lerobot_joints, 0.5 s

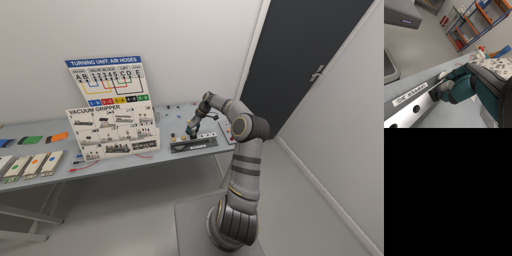R joints 31 45 37 74 9 80 -111, 500 29 959, -1 -1 -100, -31 95 -1, 20, tips 13 23 104, 18 55 105, 4 56 105. Torso joints 545. Base. Camera 19 142 1518, 68 -15 -72, -21 -98 0
{"j1.pos": 31.0, "j2.pos": 45.2, "j3.pos": 36.6, "j4.pos": 74.4, "j5.pos": 9.4, "j6.pos": 80.0, "j7.pos": -111.2, "grip.pos": 25, "thumb_x.pos": 12.7, "thumb_y.pos": 23.2, "thumb_z.pos": 104.3, "index_x.pos": 18.0, "index_y.pos": 55.1, "index_z.pos": 105.4, "middle_x.pos": 3.5, "middle_y.pos": 56.1, "middle_z.pos": 105.3, "t1.pos": 544.7, "forward.pos": 0.0, "left.pos": 0.0, "turn_left.pos": 0.0}

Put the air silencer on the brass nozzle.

{"j1.pos": 38.4, "j2.pos": 23.9, "j3.pos": 34.5, "j4.pos": 105.1, "j5.pos": 29.5, "j6.pos": 41.4, "j7.pos": -82.8, "grip.pos": 6, "thumb_x.pos": 15.7, "thumb_y.pos": 35.2, "thumb_z.pos": 101.3, "index_x.pos": 17.0, "index_y.pos": 46.1, "index_z.pos": 102.3, "middle_x.pos": 3.8, "middle_y.pos": 51.2, "middle_z.pos": 103.7, "t1.pos": 544.6, "forward.pos": 0.0, "left.pos": 0.0, "turn_left.pos": 0.0}
